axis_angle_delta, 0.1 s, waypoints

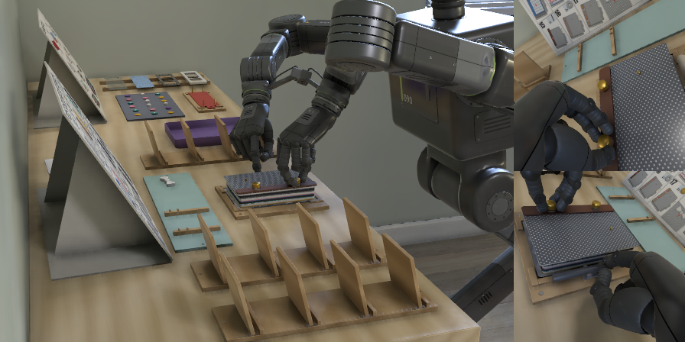R 380 -133 17, -21 24 -95, 70 72 3, 0, tips 32 78 94, 29 110 121, 5 40 64, -10 37 59, -22 38 55. L 371 34 50, 1 0 -100, -94 -34 -1, 10, tips 15 -33 125, 24 -59 126, 6 -59 126, -10 -40 66, -21 -39 60. Base. Camera 825 1296 531, -27 -90 -33, -96 29 0

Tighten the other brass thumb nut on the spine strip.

right position: -0.1 0.1 -0.3; rotation: -0.78 0.58 0.23 1.2; thumb: 0.0 0.0 0.0; index: 0.1 0.3 -0.1; middle: 0.0 0.0 0.0; ring: 0.0 0.0 0.1; little: 0.0 0.0 0.0
left position: 0.1 0.0 -0.1; rotation: -0.19 0.96 -0.22 0.1; gripper: 0.0; thumb: 0.0 -1.0 -0.3; index: -0.1 0.4 -0.2; middle: 0.0 0.6 -0.3; little: 0.0 0.0 0.0
base: 0.0 0.0 0.0
